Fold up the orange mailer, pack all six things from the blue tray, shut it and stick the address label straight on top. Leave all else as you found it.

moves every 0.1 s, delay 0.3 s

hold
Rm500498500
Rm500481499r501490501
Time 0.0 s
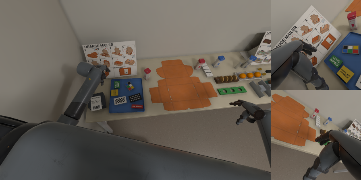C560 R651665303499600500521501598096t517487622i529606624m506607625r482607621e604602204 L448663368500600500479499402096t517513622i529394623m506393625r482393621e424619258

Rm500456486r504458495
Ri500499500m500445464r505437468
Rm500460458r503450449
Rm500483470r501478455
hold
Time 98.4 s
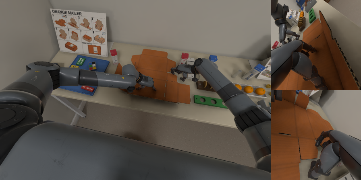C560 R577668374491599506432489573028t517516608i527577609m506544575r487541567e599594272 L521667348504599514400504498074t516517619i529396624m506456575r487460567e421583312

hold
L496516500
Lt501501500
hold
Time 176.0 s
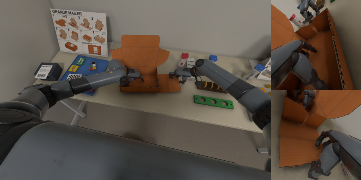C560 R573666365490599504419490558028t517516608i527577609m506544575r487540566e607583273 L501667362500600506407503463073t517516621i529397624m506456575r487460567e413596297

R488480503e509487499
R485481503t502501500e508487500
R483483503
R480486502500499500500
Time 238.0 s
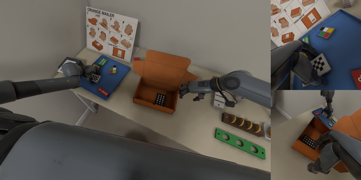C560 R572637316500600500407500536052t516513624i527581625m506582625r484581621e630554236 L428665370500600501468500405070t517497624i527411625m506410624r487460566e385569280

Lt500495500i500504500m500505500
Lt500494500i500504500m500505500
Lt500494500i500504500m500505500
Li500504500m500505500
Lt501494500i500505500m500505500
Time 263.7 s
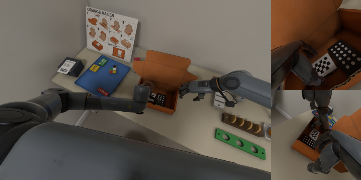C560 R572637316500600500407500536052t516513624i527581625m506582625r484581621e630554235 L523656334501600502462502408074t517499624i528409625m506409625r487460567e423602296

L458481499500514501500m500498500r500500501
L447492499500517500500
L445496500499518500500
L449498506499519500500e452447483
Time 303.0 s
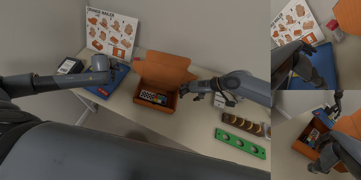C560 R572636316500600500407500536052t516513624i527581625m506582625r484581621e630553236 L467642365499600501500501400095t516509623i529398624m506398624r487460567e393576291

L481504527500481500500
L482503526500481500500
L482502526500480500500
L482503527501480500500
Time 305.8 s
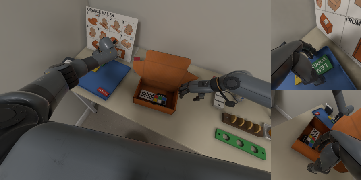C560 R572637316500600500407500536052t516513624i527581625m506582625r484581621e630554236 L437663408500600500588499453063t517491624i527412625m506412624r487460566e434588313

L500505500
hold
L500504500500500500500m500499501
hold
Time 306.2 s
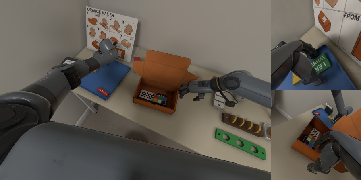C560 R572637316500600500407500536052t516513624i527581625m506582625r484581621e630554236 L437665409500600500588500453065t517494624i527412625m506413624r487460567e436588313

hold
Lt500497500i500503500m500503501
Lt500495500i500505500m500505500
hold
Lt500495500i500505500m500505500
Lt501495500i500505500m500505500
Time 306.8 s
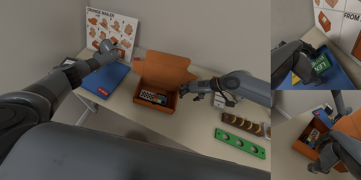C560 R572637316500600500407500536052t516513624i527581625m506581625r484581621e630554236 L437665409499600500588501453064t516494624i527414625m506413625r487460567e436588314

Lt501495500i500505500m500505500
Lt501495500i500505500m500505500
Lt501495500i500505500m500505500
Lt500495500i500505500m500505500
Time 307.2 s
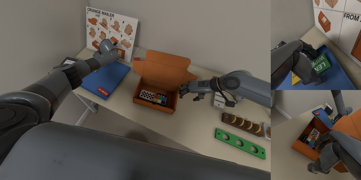C560 R572637316500600500407500536052t516513624i527581625m506582625r484581621e630554236 L437665409500600500588500453055t516491623i527419625m506419624r487460567e436588314

Lt500495500i500505500m500504500
Lt500499500i500505500m500499500
Li499505500m500499500
Li499506500
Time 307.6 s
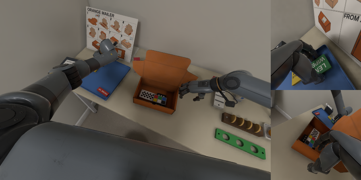C560 R572637316500600500407500536052t516513624i527581625m506582625r484581621e630554236 L437665409500600501588500453048t516488623i526423625m506424624r487460567e436588314

Lt501496500i500502500m500501500
Lt501493500i500503500m500503500r500500498
Li500502499r500500497
Lt501493500i500504499r500500497
Lm500503499r500500497
Lr500500497
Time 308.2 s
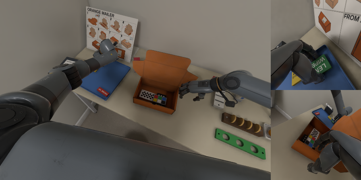C560 R572637316500600500407500536052t516513624i527581625m506582625r484581621e630554236 L437665409499600501588501453047t517488624i526424625m506424625r487460565e436588314

hold
hold
Lt500493500r500499498
hold
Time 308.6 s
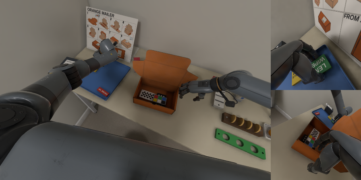C560 R572637316500600500407500536052t516513624i527581625m506582625r484581621e630554236 L437665409500600500588500453046t517487624i526424625m506425624r487459561e436588314

hold
hold
hold
Lt500493499
L500504499t500492499i500504499r500499499
L500503499
Li500504500m500503500
L500502499
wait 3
L500501499
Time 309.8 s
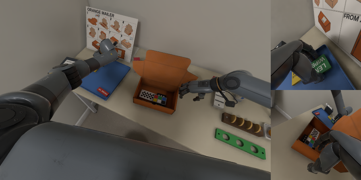C560 R572637316500600500407500536052t516513624i527581625m506582625r484581621e630554236 L437665409500600500588500453046t516487623i526424625m506424625r487458558e436588313

L500500499
L499499499
L499497500
L500495500
L500494500
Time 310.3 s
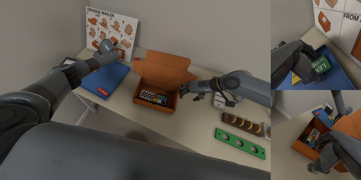C560 R572637316500600500407500536052t516513624i527581625m506582625r484581621e630554236 L437665408500600500588500453046t516487623i526424625m506424625r487458558e435588313

L500495499
L500493500
L500491500
L500489500
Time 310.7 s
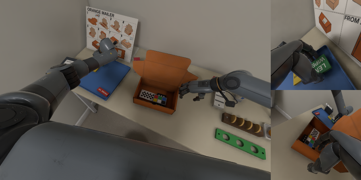C560 R572637316500600500407500536052t516513624i527581625m506582625r484581621e630554236 L437663408500600500588500453046t516487623i526424625m506424625r487458558e434588313

L499490499e492495501
L500493500e495495501
hold
hold
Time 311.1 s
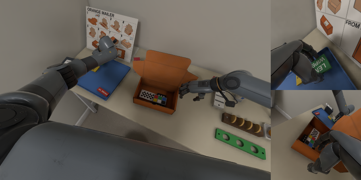C560 R572637316500600500407500536052t516513624i527581625m506582625r484581621e630554235 L437659408500600500588500453046t516487623i526424625m506424625r487458558e431587313

hold
L500490500
L500479499
L501468497500501500500
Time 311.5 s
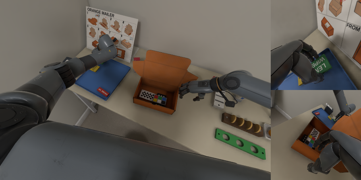C560 R572637316500600500407500536052t516513624i527581625m506582625r484581621e630554236 L437658408500600500588500453046t516487623i526424625m506424625r487458558e431586313

L504464493500503500500
L513473480500508500500t502493500m500504499r500500499
L522486467500513500500e466499483
L528494459499517500500
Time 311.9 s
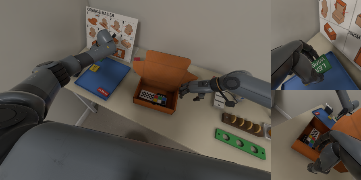C560 R572637316500600500407500536052t516513624i527581625m506582625r484581621e630554235 L438646407500600500588500452046t516487623i526424625m506424625r487458558e424583312

L530496457499518500500
L530497456500518500500
L530498456500518500500
L530498456499519500500
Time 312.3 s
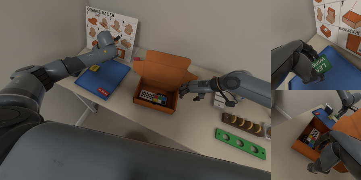C560 R572637316500600500407500536052t516513624i527581625m506582625r484581621e630554236 L449642392499600501574501433046t517487624i526424625m506425625r487458558e410583304

L530498456499519500500e485497487
L530498456499518500500t500492499e487496489
L531498456499518500500e490498490
L530498457499518500500e492500491
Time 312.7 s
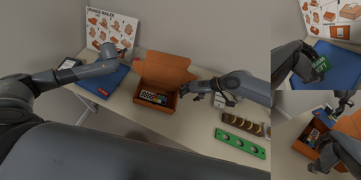C560 R572637316500600500407500536052t516513624i527581625m506582625r484581621e630554236 L461640373499600501554502416046t517487624i526424625m506425625r487458558e402583297

L530498456499518499500e494501492
L530497456500518499500e496502494
L530497458500518500500e499503496
L533498462500518500500e504506500
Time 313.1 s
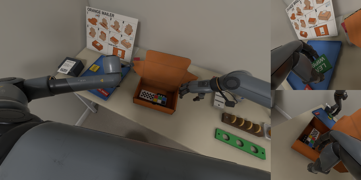C560 R572637316500600500407500536052t516513624i527581625m506582625r484581621e630554236 L474639354500600501530501404046t517487624i526424625m506425625r487458558e399583293

L536498469500518500500e510509504
L540499477499518500500e516510510
L543500485499518500500e521510514
L547501493500518500500e527510518
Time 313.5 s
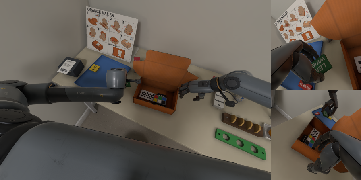C560 R572637316500600500407500536052t516513624i527581625m506581625r484581621e630554236 L489638338500600502503502400046t517487624i526424625m506425625r487458558e401586293

L550502499500518499500e531509520
L551503502500518499500e533507520
L546507502500516499500e531506516
L529524502500510500500t499493499e520509505
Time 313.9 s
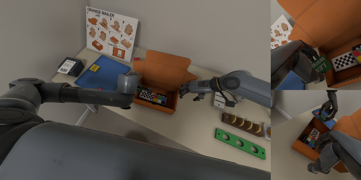C560 R572637316500600500407500536052t516513624i527581625m506582625r484581621e630554236 L508639334500600502477502403046t517487623i526424625m506425625r487458558e412590300

L510541501e509513494
L500546500e503513490
L498541500e502512490
L498532500500500499500e502509492
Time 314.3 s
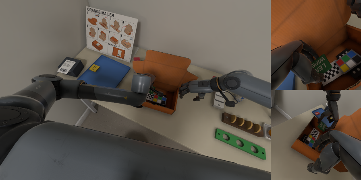C560 R572637316500600500407500536052t516513624i527581625m506582625r484581621e630554235 L521648335500600502462501408046t516487623i526425625m506425625r487458558e421594303

L500523499e501507494
L500512500e501504497
hold
Lt501492500
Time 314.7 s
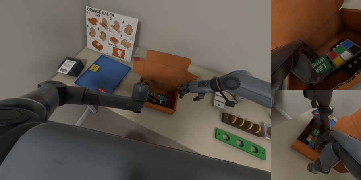C560 R572637316500600500407500536052t516513624i527581625m506582625r484581621e630554235 L522662335500600501461502408046t515487623i526425625m506425625r487458558e423598300

hold
Lt501494500i500503500m500503499
Lt500498500i500501500m500501500
Lt500501500i500499500m500499500
Lt500501500i500499500m500499500
Lt500502500i500498500m500498500
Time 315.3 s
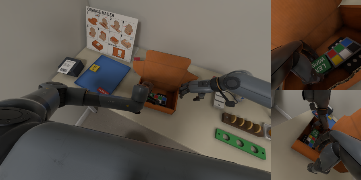C560 R572637316500600500407500536052t516513624i527581625m506581625r484581621e630554236 L521663335501600502462502408047t516488623i526424625m506424625r487458558e423598300

Lt500502500i500497500m500497500
Lt500505500i501493500m500493500r500501501
Lt501508500i501489500m500489500r500501505
Lt501505500r500502506
Lr500501506
Lr500500504
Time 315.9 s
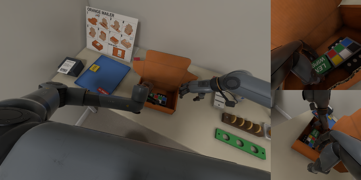C560 R572637316500600500407500536052t516513624i527581625m506582625r484581621e630554236 L521663335501600502462502408057t516492624i527418625m506418625r487458558e423598300

Lr500500503
hold
hold
L500496500
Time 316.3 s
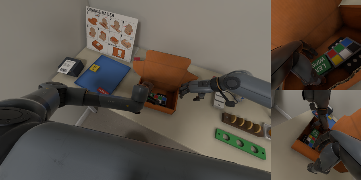C560 R572637316500600500407500536052t516513624i527581625m506582625r484581621e630554236 L521663335501600502462502408068t516496623i527411625m506411625r487460566e423598300

L500477500
L499457500
L498448500e493483512
L493451500e490481511
L476468498e475481500
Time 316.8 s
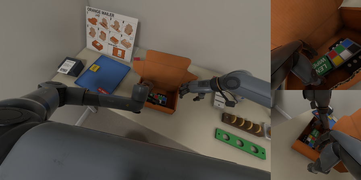C560 R572637316500600500407500536052t516513624i527581625m506582625r484581621e630554235 L521657335501600502462502408068t516496623i527411625m506411625r487460567e421596301

L457485498500501500500e459479487
L446495498e451474479
L445496499499501500500
L448498505499501501500
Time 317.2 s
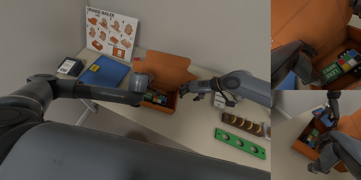C560 R572637316500600500407500536052t516513624i527581625m506581625r484581621e630554235 L514640335501600502461502408068t516496623i527411625m506411625r487460567e410588301

L451500512
L455502520500501500500
L457503527500501500500
L458505532500501500500e487470491
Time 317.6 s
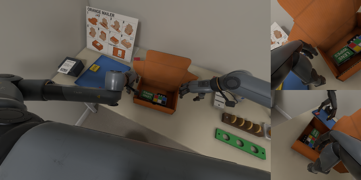C560 R572636316500600500407500536052t516513624i527581625m506582625r484581621e631554236 L492639336501600501460502408068t516496623i527411625m506411625r487460567e393574291

L459506536499501500500e492473496
L460505537
L460505537500501500500
L460506536
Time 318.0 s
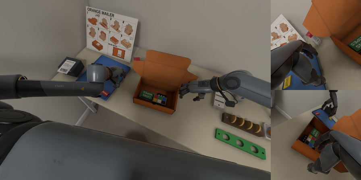C560 R572637316500600500407500536052t516513624i527581625m506582625r484581621e630554236 L473640348501600501458501409068t516496623i527411625m506411625r487460567e386561286

L460506536500501501500
L460506537500501501500
L460506537500501500500
L460506537500501500500
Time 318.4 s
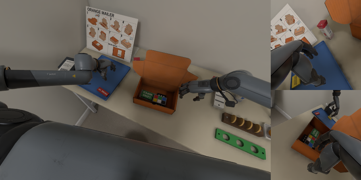C560 R572637316500600500407500536052t516513624i527581625m506582625r484581621e630554236 L456643363501600500457501410068t516496624i527411625m506411625r487460567e385556286

L460505537
L460505536500501501500
L462508534
L471518527500501500500e515506520
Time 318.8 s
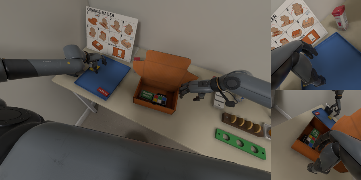C560 R572637316500600500407500536052t516513624i527581625m506582625r484581621e630554235 L439645379500600500455500411068t516496623i527411625m506411625r487460567e388554291

L483527516
L491520508
L496508502
hold
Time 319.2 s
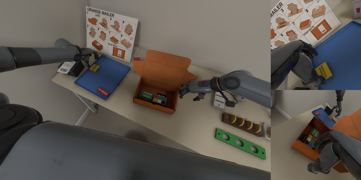C560 R572637316500600500407500536052t516513624i527581625m506582625r484581621e630554235 L425651392501600500454500411068t516496623i527411625m506411625r487460567e394556299

hold
L500510499t500503500i500497500m500497500
L499520500t500504500i500496500m500496500
L500522500
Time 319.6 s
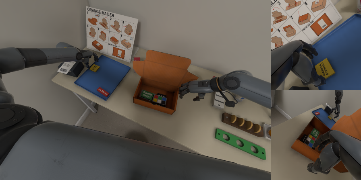C560 R572637316500600500407500536052t516513624i527581625m506581625r484581621e630554236 L423655393500600500454500411068t516496624i527411625m506411625r487460567e394558300

L500517501
L500514499
L500511499
L500507500
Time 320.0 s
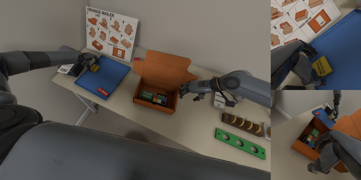C560 R572637316500600500407500536052t516513624i527581625m506582625r484581621e630554235 L423662393500600499454500411075t516499624i528408625m506408625r487460567e397563301

Lm500499500
hold
Lm500498500
L499504499t501497500i500501500m500503501
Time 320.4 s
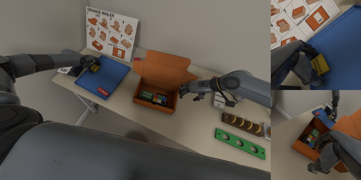C560 R572637316500600500407500536052t516513624i527581625m506581625r484581621e630554236 L423665394500600501454501411075t516500624i528408625m506408624r487460567e397565302

Lt501495500i500503500m500505501
Lt500494500
Lt500494500i500503499m500505500
Lt500494500i500503500m500505500
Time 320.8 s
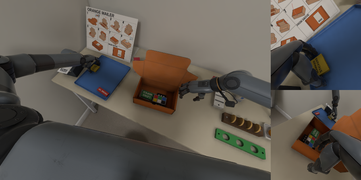C560 R572637316500600500407500536052t516513624i527581625m506581625r484581621e630554236 L423665394500600501454501411073t517498623i528409625m506409624r487460567e397565302

Lt500494500i500504500m500505500
Lt500494500i499505500m500505500
Lt500494500m500505500
Lt500494500i500505500m500505500
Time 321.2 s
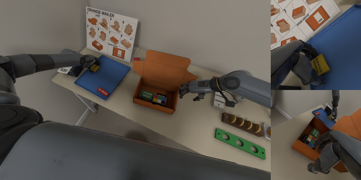C560 R572637316500600500407500536052t516513624i527581625m506582625r484581621e630554236 L423665394500600500454500411065t517494623i527413625m506413624r487460567e397565302

Lt500494500i500505500m500505500
Lt500494500i500505500m500505500
Lt500499500i500505500m500505500
Li500505500m500499500
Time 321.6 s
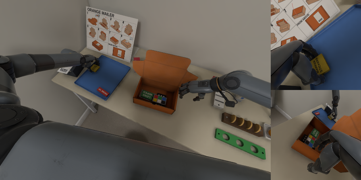C560 R572637316500600500407500536052t516513624i527581625m506582625r484581621e630554236 L423665394500600500454500411057t517491623i527418625m506418624r487460567e397565302

Lt500495500i500501500m500501500
Lt501492500i500501500m500501500r500500497
Lm500502500
Li500502500m500503500r500500497
Li500503500r500500497
hold
